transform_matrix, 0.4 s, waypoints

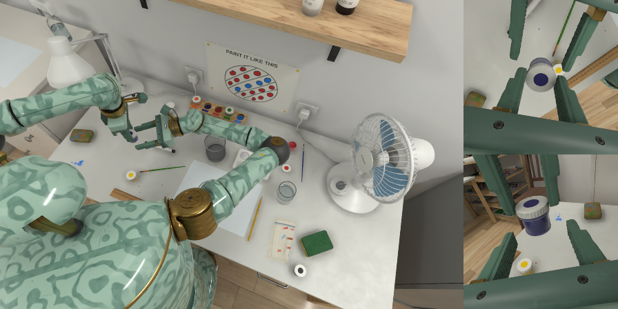R 475 -116 922, 10 98 -18, 99 -10 1, 64. L 475 -96 965, -1 1 -100, -100 8 1, 37. Base. Camera -62 -271 1700, 43 -15 -89, -31 -95 1
right matrix: 0.011 0.995 0.101 0.475 0.178 -0.101 0.979 -0.116 0.984 0.007 -0.178 0.922; gripper: 0.064
left matrix: -0.079 -0.997 -0.006 0.475 -0.997 0.079 0.008 -0.096 -0.008 0.007 -1.000 0.965; gripper: 0.037
base: 0.000 0.000 0.000

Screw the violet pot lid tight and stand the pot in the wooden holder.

right matrix: 0.011 0.995 0.101 0.475 0.178 -0.101 0.979 -0.115 0.984 0.007 -0.179 0.923
left matrix: -0.082 -0.997 -0.001 0.475 -0.997 0.082 0.008 -0.103 -0.008 0.001 -1.000 0.952; gripper: 0.027
